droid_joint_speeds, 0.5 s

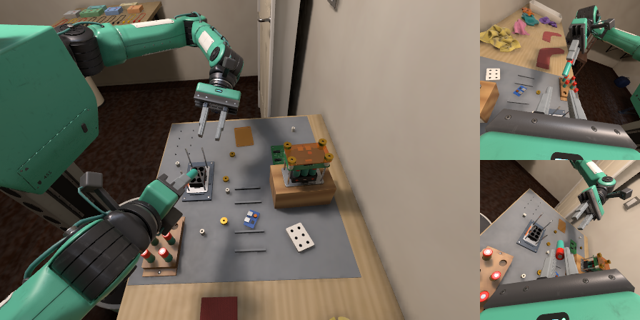R joints 74 54 -74 119 -62 43 -97, 499 -59 215, 0 88 -47, 54 39 74, 17. L joints 74 59 -75 117 128 -44 -36, 509 96 218, 0 -90 -43, -97 -11 23, 31. Torso joints 578. Base. Camera 707 -286 592, -21 63 -75, 97 24 -7

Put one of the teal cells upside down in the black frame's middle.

[-0.63, -0.27, 0.50, -0.33, 0.75, -0.18, -0.95, 1.00, -0.69, -0.26, 0.59, -0.27, 0.57, 0.05, -0.73, 0.71, 0.000, 0.000, 0.000, 0.000]
